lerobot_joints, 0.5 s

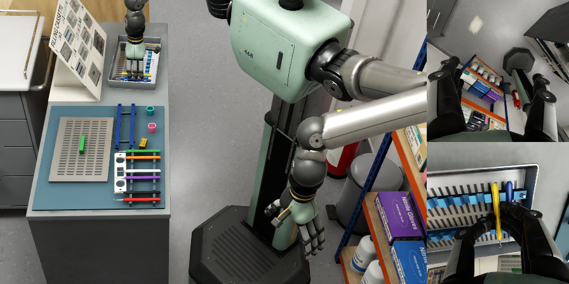R joints 72 113 -126 102 -35 3 29, 139 -612 35, 7 7 -99, 69 72 10, 6, tips 0 -13 145, 23 11 147, 0 11 147, -23 11 146. L joints -20 123 19 121 -70 25 -133, 421 397 351, 0 0 -100, 0 -100 0, 126, tips 0 76 145, 23 -74 147, 0 -74 147, -23 -74 147. Torso joints 916. Base. Camera 1143 795 1487, -50 -47 -73, -74 67 6
{"right_j1.pos": 72.3, "right_j2.pos": 113.1, "right_j3.pos": -125.6, "right_j4.pos": 101.6, "right_j5.pos": -35.0, "right_j6.pos": 2.8, "right_j7.pos": 28.6, "right_grip.pos": 5, "right_thumb_x.pos": 0.0, "right_thumb_y.pos": -12.7, "right_thumb_z.pos": 145.2, "right_index_x.pos": 23.0, "right_index_y.pos": 10.9, "right_index_z.pos": 146.9, "right_middle_x.pos": 0.0, "right_middle_y.pos": 11.0, "right_middle_z.pos": 146.5, "right_ring_x.pos": -23.0, "right_ring_y.pos": 10.9, "right_ring_z.pos": 146.2, "left_j1.pos": -19.7, "left_j2.pos": 123.5, "left_j3.pos": 19.4, "left_j4.pos": 120.6, "left_j5.pos": -69.9, "left_j6.pos": 24.8, "left_j7.pos": -133.4, "left_grip.pos": 100, "left_thumb_x.pos": 0.0, "left_thumb_y.pos": 75.7, "left_thumb_z.pos": 144.9, "left_index_x.pos": 23.0, "left_index_y.pos": -74.1, "left_index_z.pos": 146.5, "left_middle_x.pos": 0.0, "left_middle_y.pos": -74.1, "left_middle_z.pos": 146.5, "left_ring_x.pos": -23.0, "left_ring_y.pos": -74.1, "left_ring_z.pos": 146.5, "t1.pos": 915.9, "forward.pos": 0.0, "left.pos": 0.0, "turn_left.pos": 0.0}

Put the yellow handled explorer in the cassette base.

{"right_j1.pos": 72.3, "right_j2.pos": 113.1, "right_j3.pos": -125.6, "right_j4.pos": 101.6, "right_j5.pos": -35.0, "right_j6.pos": 2.8, "right_j7.pos": 28.6, "right_grip.pos": 9, "right_thumb_x.pos": 0.0, "right_thumb_y.pos": -14.8, "right_thumb_z.pos": 145.6, "right_index_x.pos": 23.0, "right_index_y.pos": 13.3, "right_index_z.pos": 147.1, "right_middle_x.pos": 0.0, "right_middle_y.pos": 13.2, "right_middle_z.pos": 146.7, "right_ring_x.pos": -23.0, "right_ring_y.pos": 13.2, "right_ring_z.pos": 146.4, "left_j1.pos": -19.7, "left_j2.pos": 123.5, "left_j3.pos": 19.4, "left_j4.pos": 120.6, "left_j5.pos": -69.9, "left_j6.pos": 24.8, "left_j7.pos": -133.4, "left_grip.pos": 100, "left_thumb_x.pos": 0.0, "left_thumb_y.pos": 75.8, "left_thumb_z.pos": 144.9, "left_index_x.pos": 23.0, "left_index_y.pos": -74.1, "left_index_z.pos": 146.5, "left_middle_x.pos": 0.0, "left_middle_y.pos": -74.1, "left_middle_z.pos": 146.5, "left_ring_x.pos": -23.0, "left_ring_y.pos": -74.1, "left_ring_z.pos": 146.5, "t1.pos": 915.9, "forward.pos": 0.0, "left.pos": 0.0, "turn_left.pos": 0.0}
